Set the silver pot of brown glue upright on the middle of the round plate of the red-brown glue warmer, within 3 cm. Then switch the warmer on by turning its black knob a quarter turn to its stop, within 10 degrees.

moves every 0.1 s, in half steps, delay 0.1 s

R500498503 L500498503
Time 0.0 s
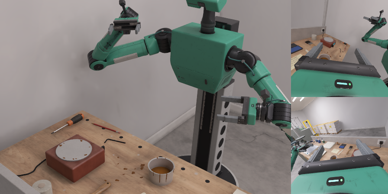C528 R475618623491507401401509510110e433687711 L570658530405507531529487595110e671709570

R503506497503500500500
R507518486506500501493
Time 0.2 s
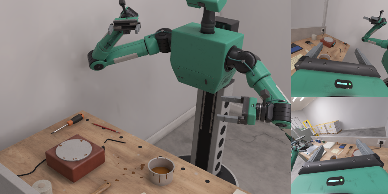C528 R475618623490507401401509510110e433687711 L570658530405507531529487595110e671709570

R513536469510498500500
R517552455516498500487
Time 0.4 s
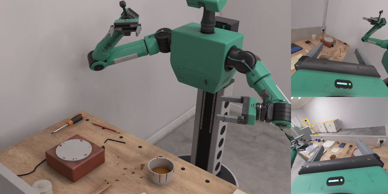C528 R476621621491510401401508510103e433687710 L570658530405507531529487595110e671709570

R523566442520498499500
R526576434523498499494
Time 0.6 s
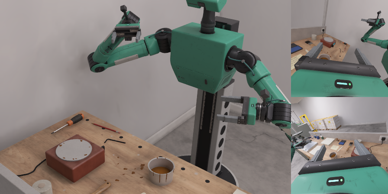C528 R478628615492517402401508510097e434689707 L570658530405507531529487595110e671709570

R526578431524498501500
R526580431524498501494
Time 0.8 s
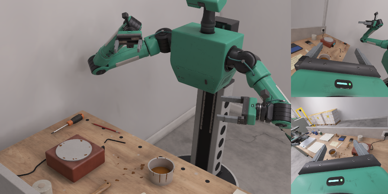C528 R481636607492525404401507510091e436690702 L570658529405507531529487595110e671709570

R528580433524498501500
R528578433526498500494
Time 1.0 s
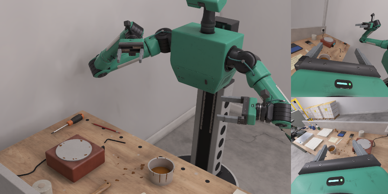C528 R484645599493534406401506510085e438692696 L570658529405507531529487595110e671709570

R528578433526498500500
R526580431524498501494
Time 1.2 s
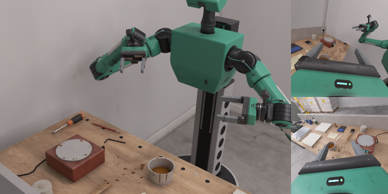C528 R487654591494543410401505509079e440693690 L570658530405507531529487595110e671709570

R525578433523498499500
R526578434523498499494
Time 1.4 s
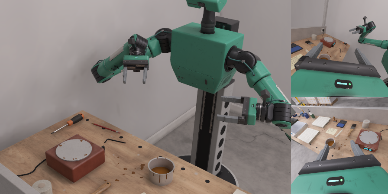C528 R489663583494551414400504509073e443694684 L570658529405507531529487595110e671709570

R526578434526498500500
R526576434524498501493
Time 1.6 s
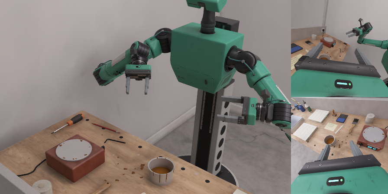C528 R492672576495559419400503509067e446695678 L570658529405507531529487595110e671709570

R526578434524498501500
R525578436523498499494
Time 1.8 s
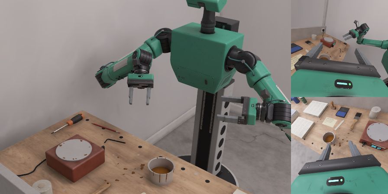C528 R495681568495566425400502508060e450696672 L570658529405507531529487595110e671709570

R526578434524498498500
R526578434524498498494
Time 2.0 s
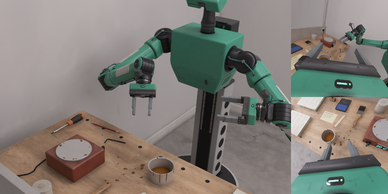C528 R498689560496573431400502508054e454696666 L570658529405507531529487595110e671709570

R526576434524498501500
R525574436523498502494
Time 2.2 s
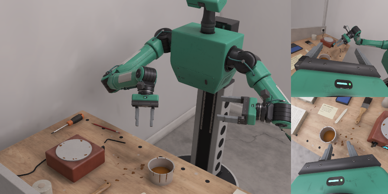C528 R501698552497579439400502507048e459696660 L570658529405507531529487595110e671709570

R523570440521498501500
R521562447520498499500
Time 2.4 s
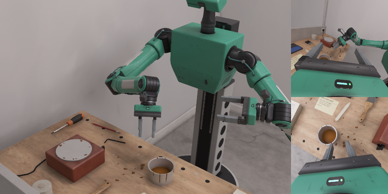C528 R503707545497584446400500506042e465695654 L570658529405507531529487595110e671709570

R517546460514498499500
R509526477507498499500
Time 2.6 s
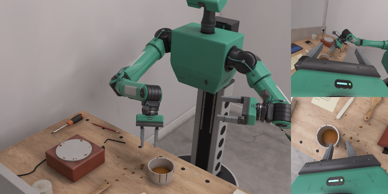C528 R506713539497588453400500505042e471694648 L570658529405507531529487595110e671709570

R504512489503500500500
R502504496
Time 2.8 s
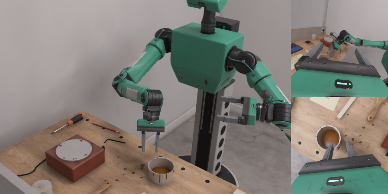C528 R507716537498589455400500505042e475693645 L570658529405507531529487595110e671709570

R502500499500500500500
hold
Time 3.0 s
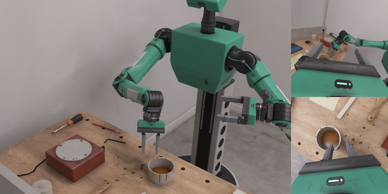C528 R507717536497589455400500505042e475693645 L570658530405507531529487595110e671709570

hold
hold
hold
